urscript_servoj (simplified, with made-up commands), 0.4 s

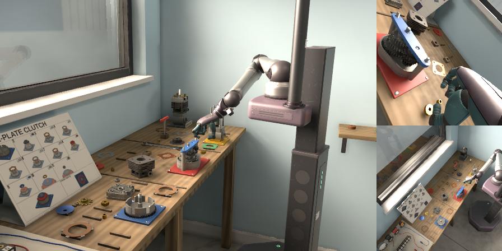R joints 51 89 55 136 17 -46 -104, 372 147 80, 10 5 -99, 73 67 11, 22, tips 16 21 106, 17 72 107, 6 44 74, -10 40 66, -22 39 60. Torso joints 814. Base. Camera -559 1616 618, 55 -79 -26, -82 -57 1
servoj([0.8824, 1.5490, 0.9678, 2.3810, 0.2944, -0.8039, -1.8181])
rq_move(198)
set_thumb([0.016, 0.021, 0.106])
set_index([0.017, 0.072, 0.107])
set_middle([0.006, 0.044, 0.074])
set_ring([-0.010, 0.040, 0.066])
set_little([-0.022, 0.039, 0.060])
set_torso([0.814])
set_base([0.000, 0.000, 0.0000])

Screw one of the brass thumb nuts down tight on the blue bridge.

servoj([0.8758, 1.4981, 0.8629, 2.2589, 0.3780, -0.5974, -1.8949])
rq_move(197)
set_index([0.017, 0.072, 0.108])
set_middle([0.006, 0.044, 0.073])
set_ring([-0.010, 0.040, 0.065])
set_little([-0.021, 0.039, 0.059])
